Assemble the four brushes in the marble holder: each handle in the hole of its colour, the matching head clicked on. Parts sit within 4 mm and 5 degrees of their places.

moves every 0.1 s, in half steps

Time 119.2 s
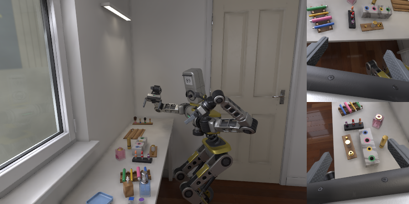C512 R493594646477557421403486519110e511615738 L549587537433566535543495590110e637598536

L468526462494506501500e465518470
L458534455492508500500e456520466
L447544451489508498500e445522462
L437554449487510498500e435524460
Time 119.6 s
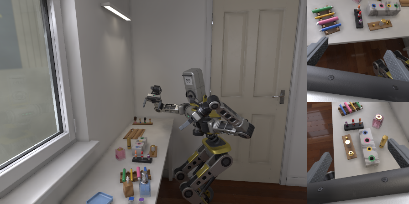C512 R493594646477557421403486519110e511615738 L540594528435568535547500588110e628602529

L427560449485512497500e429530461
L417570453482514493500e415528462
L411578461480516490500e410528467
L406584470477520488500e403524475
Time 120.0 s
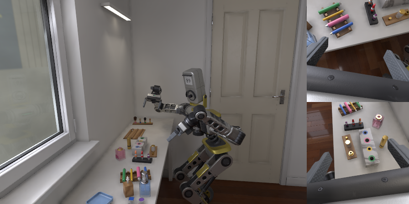C512 R493594646477557421403486519110e511615738 L523609518442575533557508582110e611608521

L402584477473522487500
L399588486471522486500
Re498500500 L401586495468524484500e391516497
Re498500500 L405582505466526482500e393510507
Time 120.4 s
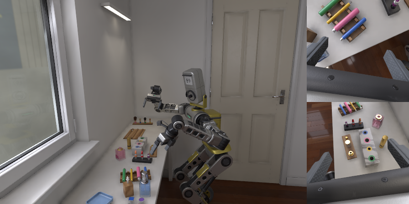C512 R493593646477557421403486519110e511615738 L503627515457586525571516568110e588613518

L411572512462528481500e395506513
L415564515460528482500e398504521
L422554518462528483500e406502527
L431542520462528483500e412500530
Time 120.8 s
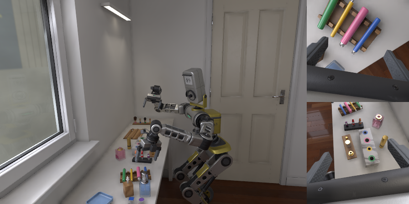C512 R493594646477557421403486519110e511615738 L486640517471595510585521549110e566614523

L437532521462526485500e421498534
L445522519465524487500e432496538
L453516518469522488500e444492536
L460510516471518489500
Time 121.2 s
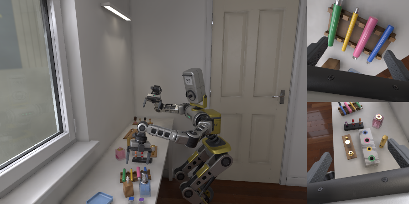C512 R493594646477557421403486519110e511616738 L474646521482598489594520526110e551613530

L468504515476514493500
L478500511482510493500
L485500507489508496500
L493500504
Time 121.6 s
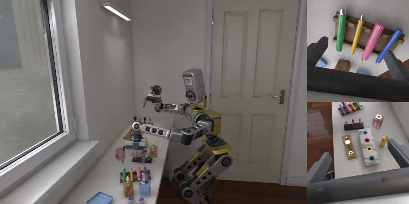C512 R493593646477557421403486519110e511616738 L467647524486596475598517513110e545611535

L498500502498502500500
L500500500
hold
hold
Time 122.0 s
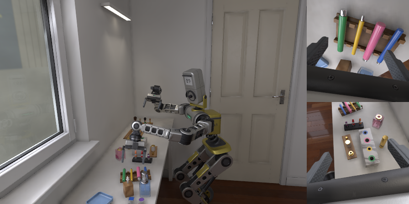C512 R493594646477557421403486519110e511616738 L467647524486596474598518512110e544611535

L500500500500500500460
L500500500500500500460
L500500500500500500460
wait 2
L500500500500500500460
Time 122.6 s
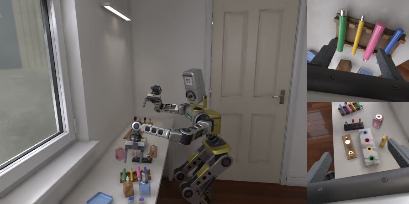C512 R493594646477557421403486519110e511616738 L467647524486596474598518512068e544611535

L500500500500500500460
L500500500500500500460
L500500500500500500484
hold
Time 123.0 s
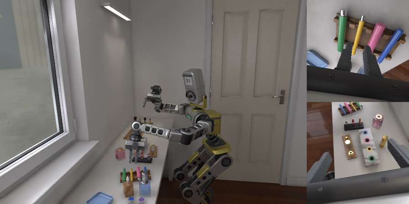C512 R493594646477557421403486519110e511616738 L467647524486596474598518512022e544611535

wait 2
L498506500
L495522497
L494542491500498500500
L491562484
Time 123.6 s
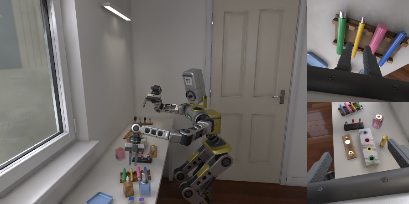C512 R493594646477557421403486519110e511616738 L466651524486596474598518512022e544613535

L491568484
L491552487
L494528493
L497512496
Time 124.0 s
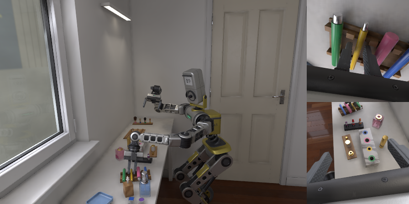C512 R493594646477557421403486519110e511616738 L464662521486596474598517513022e543617536

hold
hold
L500498500500500500478
hold
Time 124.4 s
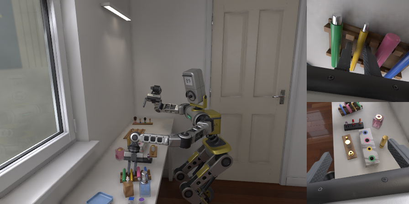C512 R493594646477557421403486519110e511616738 L464663521486596474598518513017e543617536

hold
hold
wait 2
L500484502
L502466508502500500500
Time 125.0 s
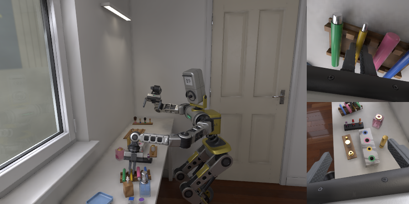C512 R493594646477557421403486519110e511616738 L464662521486596474598518513010e543617536

L506442531509498502500
L512428559518494509500
L517424582534486518500
L519430596547482523500
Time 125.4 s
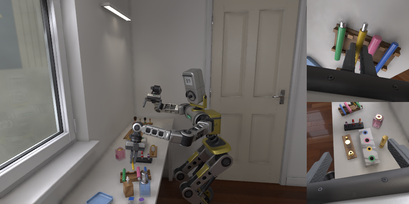C512 R493594646477557421403486519110e511616738 L466648532480597486595522520010e546613534

L519434602557478527500
L517440607559478529500
L518448609561478529500
L518452611561478531500
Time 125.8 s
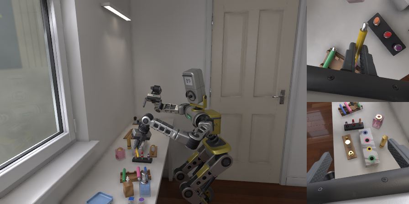C512 R493594646477557421403486519110e511616738 L470635554460589520585528545010e556616527

L519458613561478531500
L519462615561478529500
L519472615561478529500
L519480615559478531500
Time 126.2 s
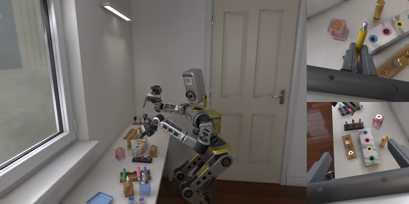C512 R493594646477557421403486519110e511616738 L474627578437564545570521569010e567621523

L520488608557478529500
L521496602552482526500
L523510595541486520500
L522522589531492514500
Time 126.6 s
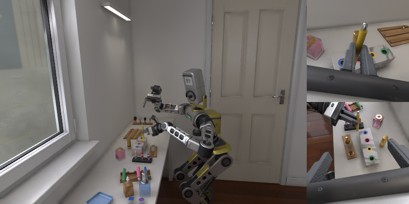C512 R493594646477557421403486519110e511616738 L478626600421532552557505582010e571627522

L517526564520494508500
L509524537
L504516518
L501508506500500500500
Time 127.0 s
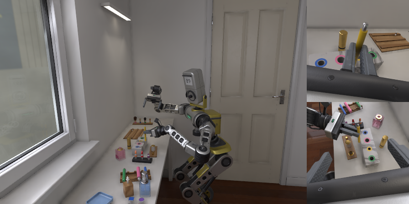C512 R493594646477557421403486519110e511616738 L481631609419525553554500584010e568636525

L500502500
hold
hold
L492500510
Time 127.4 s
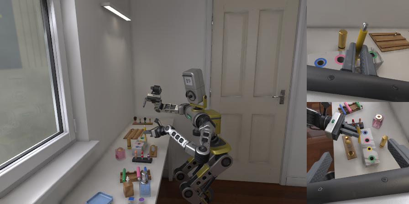C512 R493594646477557421403486519110e511616738 L480631610419525553554500584010e568636525

L482500520
L470502535
L464504542
L464510542
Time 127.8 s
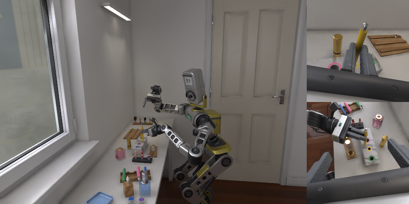C512 R493594646477557421403486519110e511616738 L474632617419525553554500584010e559640531

L470516535
L482518522
L493518507
L500518500
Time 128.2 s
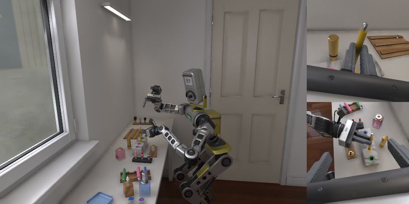C512 R493594646477557421403486519110e511616738 L471635621419525553554500584010e554645536

L502524500
L500538500e515514501
L500550500e519518502
L500544500
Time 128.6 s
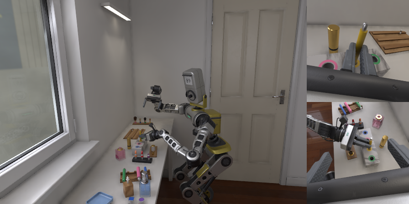C512 R493593646477557421403486519110e511615738 L471644621419525553554500584010e557648536

L500532500
L500514500
hold
hold
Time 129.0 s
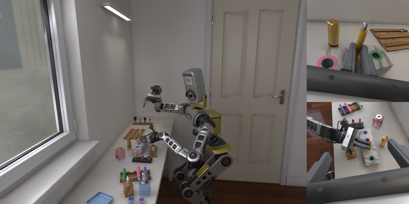C512 R493594646477557421403486519110e511615738 L471646621419524553554500584010e559650537

L500502500500500498516
L500500500
hold
hold
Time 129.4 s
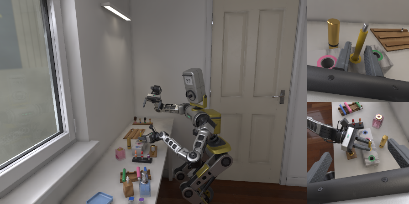C512 R493594646477557421403486519110e511615738 L471646621419525553554500584026e558650537

hold
hold
hold
hold
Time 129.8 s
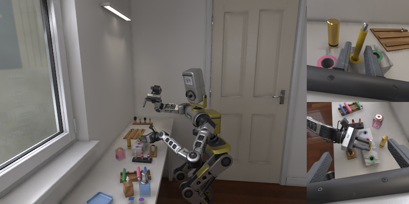C512 R493594646477557421403486519110e511615738 L471646621419525553554500584026e558650537

hold
hold
L513494491
L526484476500498500500
L533468451505492493500
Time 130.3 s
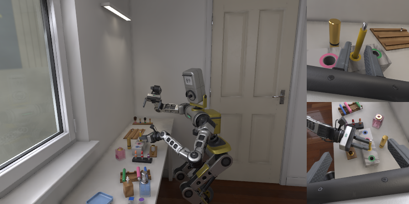C512 R493594646477557421403486519110e511615738 L473645619418525552554500584026e561648534

L532458426511484484500
L526460407521474471500e551440451
L520468398531464461500e551440457
L514478397534456454500e540446467
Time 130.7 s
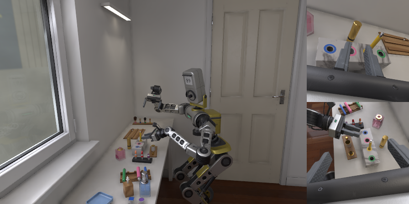C512 R493594646477557421403486519110e511615738 L479637600416534541536478591026e571637525

L511486402533454452500
L509492404534456454500
L512496406534456454500
L512500406533456452500
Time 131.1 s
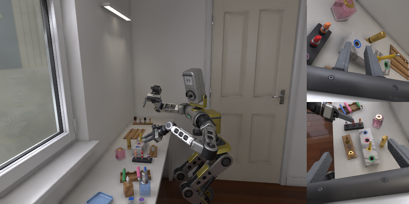C512 R493594646477557421403486519110e511615738 L482635580420554525493450586026e577628521

L510502406535456452500
L510504406536456454500
L512506408534456454500
L512508408533456452500
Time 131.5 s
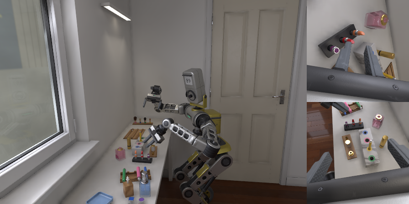C512 R493594646477557421403486519110e511615738 L484635560435574518449440562026e579624520

L510510410533456452500
L511514412533456452500
L511516412533456452500
L510518410532456455500
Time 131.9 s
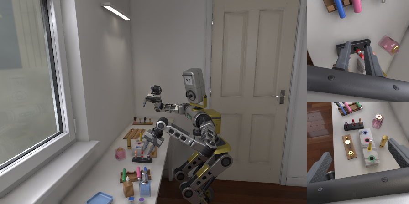C512 R493594646477557421403486519110e511615738 L487638541458588522415453525026e573624521

L510520408532456455500
L509528402529462460500
L507534401522470467500
L502534420512480479500
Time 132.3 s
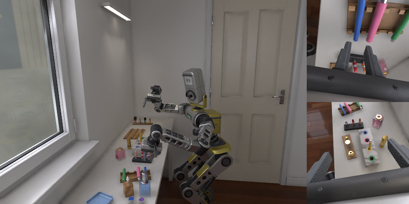C512 R493594646477557421403486519110e511615738 L489643520477592532403478492026e564622524

L500530449504490491500
L499520476
hold
L500502498
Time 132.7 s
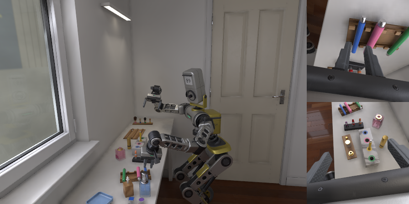C512 R493594646477557421403486519110e511615738 L489647514479592534402483487026e561622525

hold
L500502500
L497514505
L492532510
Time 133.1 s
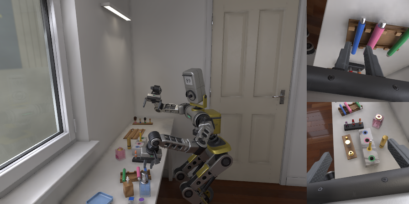C512 R493594646477557421403486519110e511615738 L489649514479592533402482487026e561622525

L487554517
L484566522
L487556519
L493536514
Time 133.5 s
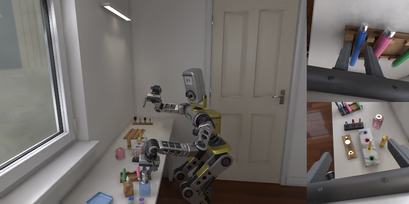C512 R493594646477557421403486519110e511615738 L486661518479592533402483487026e562627526

L497518507
L498506502
hold
L500500500500500500474
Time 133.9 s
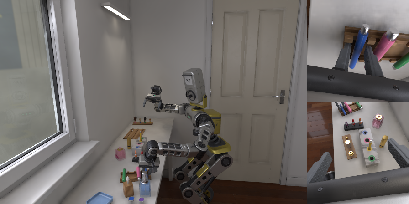C512 R493594646477557421403486519110e511615738 L486662519479592533402482487025e563628526

L500500500
hold
hold
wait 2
L500482500
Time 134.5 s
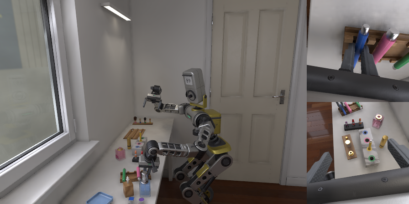C512 R493594646477557421403486519110e511615738 L486662519479592533402483487013e563628526

L499460504498502502500
L496434521490510510500
L491416538479522518500
L489418549469532529500
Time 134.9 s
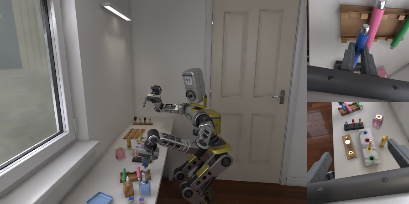C512 R493594646477557421403486519110e511615738 L484647524473593526404472500013e563625525

L486434554462540534500
L485446556460542537500
L483450558461544538500
L484454562461544538500
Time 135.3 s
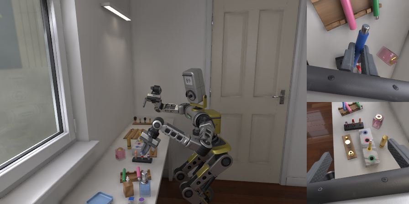C512 R493594646477557421403486519110e511615738 L481636536454588510421454540013e568623523

L483460567461544538500
L481464569461542538500
L481464569461542538500
L482468573460544537500
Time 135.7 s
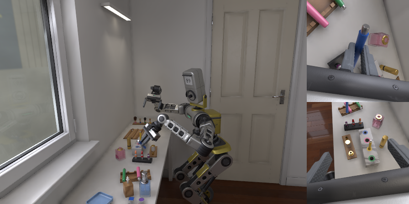C512 R493594646477557421403486519110e511615738 L477628551433574503452453574013e570623522

L480474575458544537500
L479478578459542539500
L479482580461542538500
L479490580461544538500
